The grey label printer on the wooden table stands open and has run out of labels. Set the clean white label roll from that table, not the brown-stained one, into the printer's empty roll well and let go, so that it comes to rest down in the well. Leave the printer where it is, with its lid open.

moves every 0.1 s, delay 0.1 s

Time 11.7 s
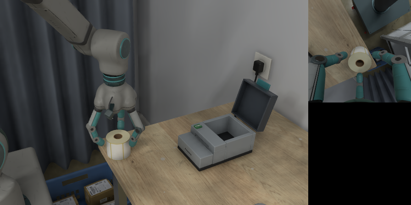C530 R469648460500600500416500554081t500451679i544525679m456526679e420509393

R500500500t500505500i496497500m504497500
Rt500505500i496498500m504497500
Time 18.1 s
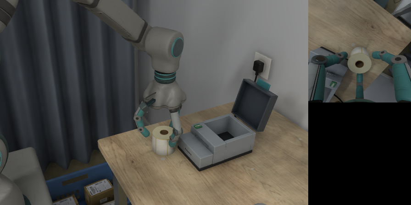C530 R503648465500600499455500589080t500451679i544526679m456525679e437517407

Rt500506500i496497500m505497500
Rt500506500i496498500m505498500
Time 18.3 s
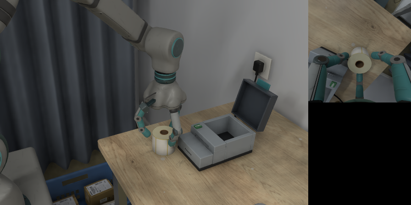C530 R503648465500600500455500589074t500455679i542524679m459524679e437517407

Rt500501500i496498500m505498500
Ri496498500m501500500
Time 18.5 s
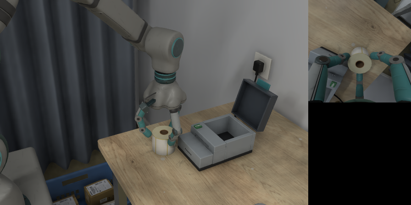C530 R503648465500600500455500589069t500458679i539522679m461523679e437517407

Rt500502499i499500500m501499499
Rt500512496i488493496m513492495
Rt500521492i477487490m525486489
